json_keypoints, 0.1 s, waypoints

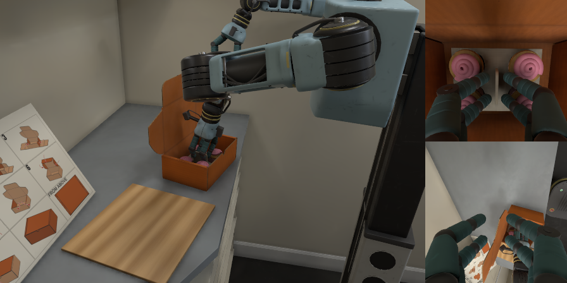R 478 -334 1165, 36 26 -90, -93 -1 -38, 28, tips 19 -22 131, 19 22 131, -19 21 131, -19 -21 131. L 444 -83 915, 21 -2 -98, -9 -100 0, 18, tips 19 18 131, 19 -17 131, -19 -14 130, -19 16 131. Base. Camera 71 848 1463, 30 -84 -45, -93 -35 3
{"right": {"points": [434.2, -365.2, 1272.0, 499.9, -333.8, 1173.6, 455.5, -334.1, 1155.5], "thumb": [18.6, -22.0, 130.9], "index": [18.6, 22.1, 130.8], "middle": [-18.6, 21.5, 130.6], "ring": [-18.6, -21.5, 131.1]}, "left": {"points": [419.3, -80.5, 1031.9, 442.7, -101.9, 914.6, 446.1, -64.0, 914.5], "thumb": [19.0, 17.6, 130.8], "index": [18.6, -16.8, 130.8], "middle": [-18.6, -14.5, 130.2], "ring": [-18.6, 15.7, 130.7]}, "base": [0.0, 0.0, 0.000]}

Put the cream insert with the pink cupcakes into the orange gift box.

{"right": {"points": [433.6, -364.3, 1272.0, 499.9, -333.1, 1174.0, 455.7, -333.4, 1155.6], "thumb": [18.6, -21.6, 131.2], "index": [18.6, 22.5, 130.9], "middle": [-18.6, 21.8, 130.7], "ring": [-18.6, -21.8, 131.2]}, "left": {"points": [419.3, -80.5, 1061.7, 442.3, -107.7, 944.4, 446.7, -58.0, 944.4], "thumb": [19.0, 23.9, 131.1], "index": [18.6, -23.4, 130.8], "middle": [-18.6, -26.9, 131.0], "ring": [-18.6, 24.9, 130.7]}, "base": [0.2, 0.3, 0.000]}
